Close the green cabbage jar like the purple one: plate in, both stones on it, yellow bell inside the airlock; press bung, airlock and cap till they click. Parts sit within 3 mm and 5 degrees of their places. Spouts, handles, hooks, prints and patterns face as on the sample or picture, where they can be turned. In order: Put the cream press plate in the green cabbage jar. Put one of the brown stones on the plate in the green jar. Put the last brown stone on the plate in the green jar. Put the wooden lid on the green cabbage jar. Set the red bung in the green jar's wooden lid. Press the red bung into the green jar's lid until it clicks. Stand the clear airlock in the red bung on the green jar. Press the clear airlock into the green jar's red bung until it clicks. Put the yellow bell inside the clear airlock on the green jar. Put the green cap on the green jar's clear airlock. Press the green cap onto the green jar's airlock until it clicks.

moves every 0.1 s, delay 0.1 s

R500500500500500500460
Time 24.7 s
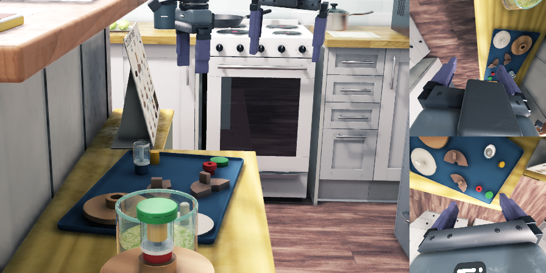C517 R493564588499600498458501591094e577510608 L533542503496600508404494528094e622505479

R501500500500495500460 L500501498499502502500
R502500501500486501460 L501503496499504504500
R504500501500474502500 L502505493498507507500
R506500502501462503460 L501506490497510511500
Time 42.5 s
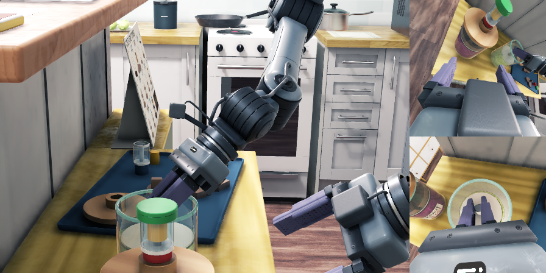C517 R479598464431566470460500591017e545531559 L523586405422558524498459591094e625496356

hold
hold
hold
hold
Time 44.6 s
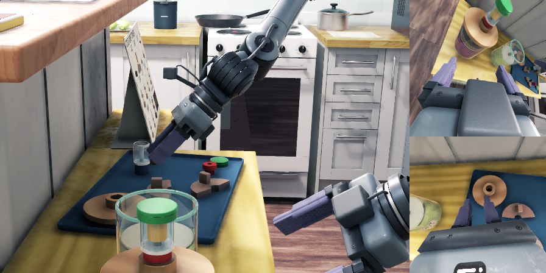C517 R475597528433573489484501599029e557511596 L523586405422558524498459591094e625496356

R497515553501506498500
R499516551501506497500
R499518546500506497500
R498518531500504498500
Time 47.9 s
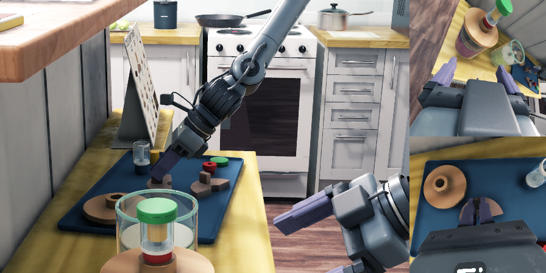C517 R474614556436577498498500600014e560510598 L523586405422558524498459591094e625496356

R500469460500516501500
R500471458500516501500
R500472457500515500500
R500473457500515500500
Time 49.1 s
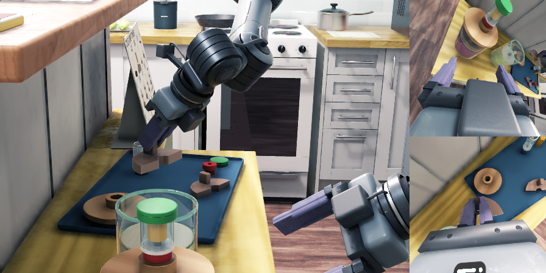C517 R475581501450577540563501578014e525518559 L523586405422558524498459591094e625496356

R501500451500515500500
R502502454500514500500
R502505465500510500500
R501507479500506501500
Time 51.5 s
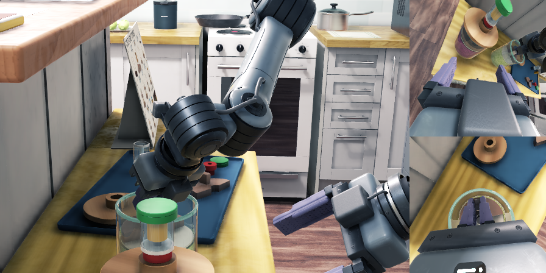C517 R476599473463577552582501558014e533526517 L523586405422558524498459591094e625496356

hold
R500501501500500500510
R500501501500500500507
hold
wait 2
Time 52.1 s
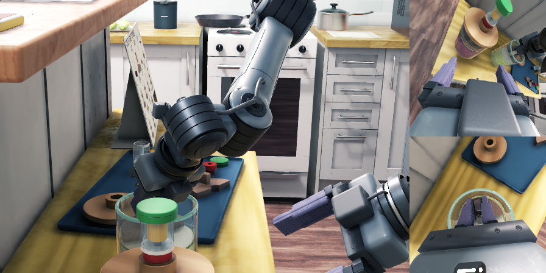C517 R476599473463577552582501558021e533527517 L523586405422558524498459591094e625496356

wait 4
Re498500506
Re497500510
R500500500e497500510
Re498500508
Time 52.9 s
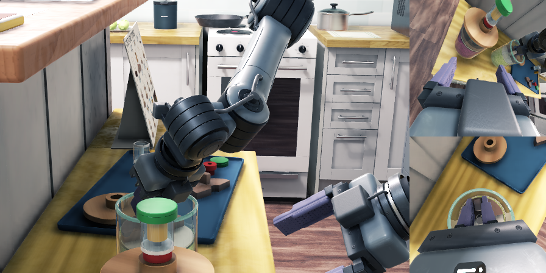C517 R476599473462576552582501558021e533527519 L523586405422558524498459591094e625496356

hold
Re499500505
R500500500
hold
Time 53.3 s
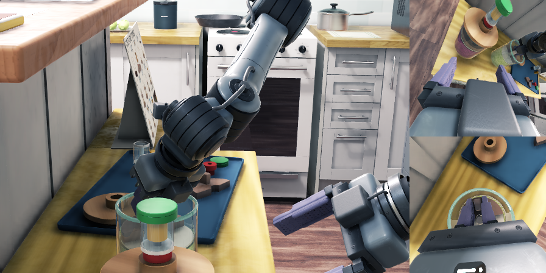C517 R476599473462576552582501558021e532527522 L523586405422558524498459591094e625496356

hold
hold
hold
R500487500500500500509
R501474501499502500500e499501509
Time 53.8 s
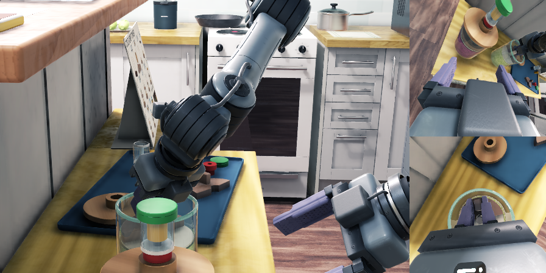C517 R476598473463577552582501558021e531526523 L523586405422558524498459591094e625496356

R504470507492511503500e508508519
R508468518483521506500e519515531
R514487533478529507500e530518541
R521508543476534506500e540518546
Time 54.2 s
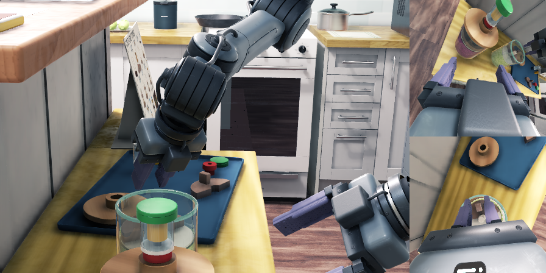C517 R478587476467582547590511543030e535530531 L523586405422558524498459591094e625496356

R523516547477537505500
R522517547479539504500
R522516545480540502500
R522516545482540501500
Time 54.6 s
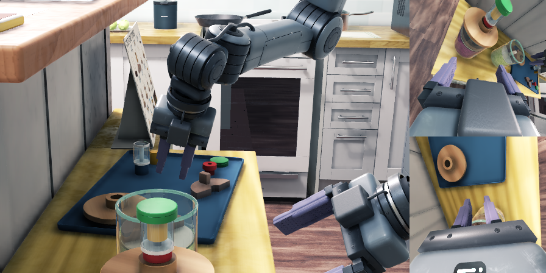C517 R488593499485595527594523474030e562538551 L523586405422558524498459591094e625496356

R522516545484540499500
R521515545486541498500
R521514546488542496500
R521514546490542494500
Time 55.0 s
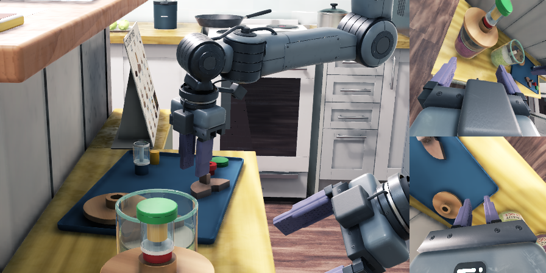C517 R497599517497599510565510425030e582540547 L523586405422558524498459591094e625496356

R521515546492542493500
R519514546494542492500
R512511547496542491500
R504509548498543490500
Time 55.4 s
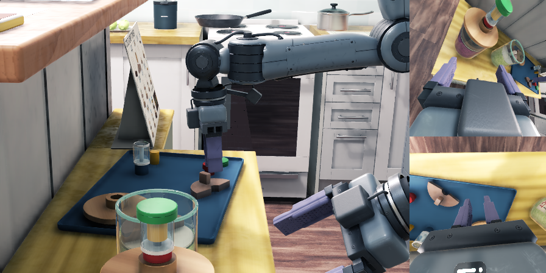C517 R506605538509599495506494400030e590540531 L523586405422558524498459591094e625496356

R493506548499542489500
R486504544501539490500
R485504533502528493500
R490506521501516496500
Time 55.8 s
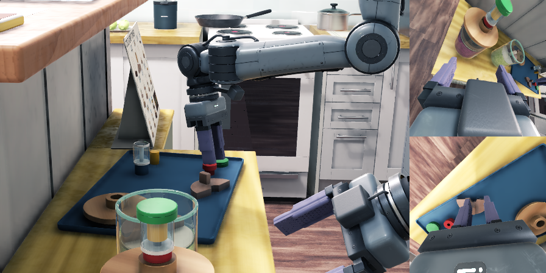C517 R505608560518597484444497417030e576541533 L523586405422558524498459591094e625496356

R496506509500507498500
R498503502
R499501500501500500500
hold
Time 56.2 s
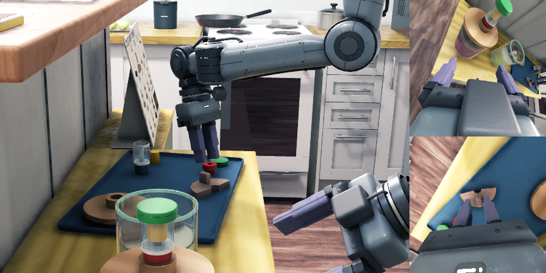C517 R502611565519596482432500427030e570541536 L523586405422558524498459591094e625496356

hold
R500507499
R500514499
R500518499
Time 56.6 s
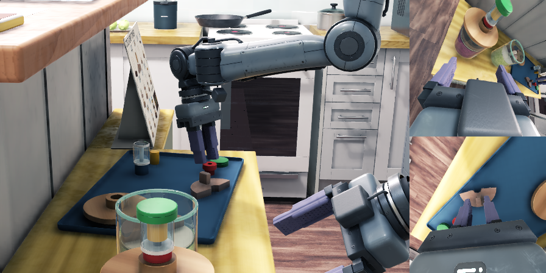C517 R502612565519597483432500427030e569541536 L523586405422558524498459591094e625496356

R499518500
R500514500
R500509500
R500504500
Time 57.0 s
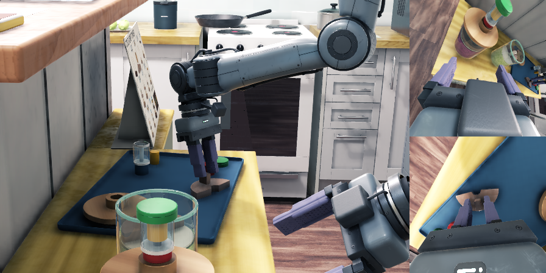C517 R502619565519597483432500427030e566541534 L523586405422558524498459591094e625496356

hold
hold
R500500500500500500479
hold
hold
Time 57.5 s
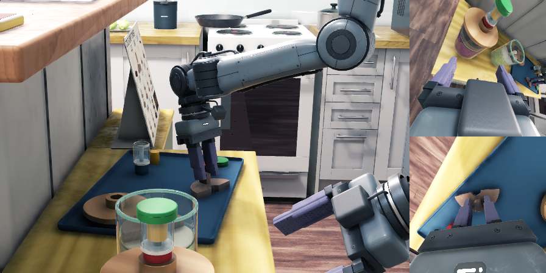C517 R502620565519597483432500427030e566540534 L523586405422558524498459591094e625496356

hold
hold
hold
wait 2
R500489497
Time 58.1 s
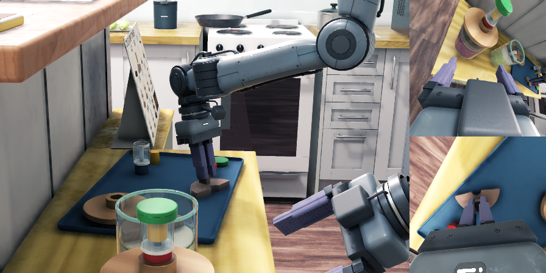C517 R502620565519597483432500427014e566540534 L523586405422558524498459591094e625496356

R499477492500496501500
R496474479500484505500
R494475466500471509500
R493478457501465509500
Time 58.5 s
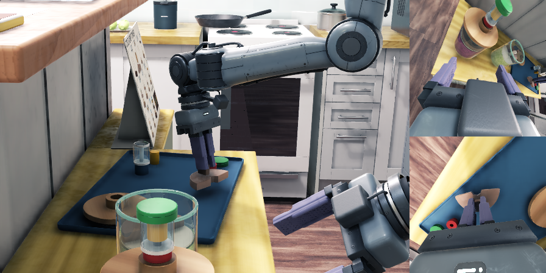C517 R501611559516598486446497416014e575541532 L523586405422558524498459591094e625496356

R492481456502464509500
R492483457502463508500
R492483456502463507500
R491483456502464506500
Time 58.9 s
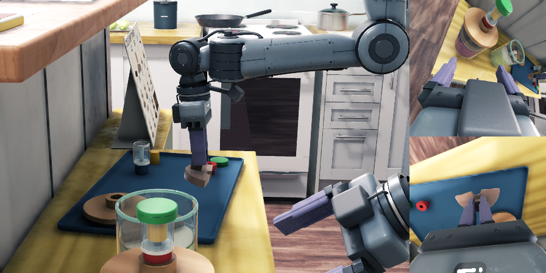C517 R498604541509599495492496400014e582541533 L523586405422558524498459591094e625496356

R491483456503464506500
R492483456504463505500
R492482456505463503500
R491482456505464502500
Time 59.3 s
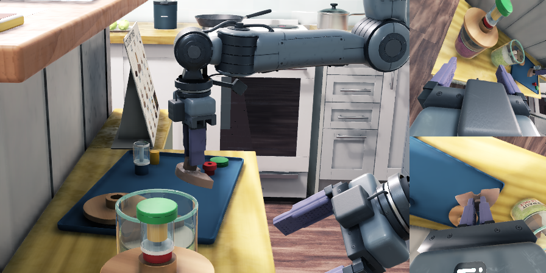C517 R495596521501600504548503412014e583541540 L523586405422558524498459591094e625496356

R490482456506464501500
R491482456506463501500
R491482456506463500500
R492484455507464499500
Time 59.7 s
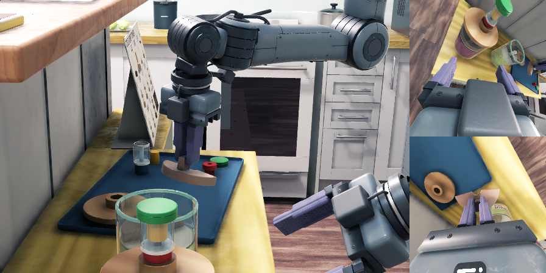C517 R492588501494599512587511452014e572541543 L523586405422558524498459591094e625496356

R491485454507464498500
R491487454507464497500
R492491453507464496500
R493495453507465496500
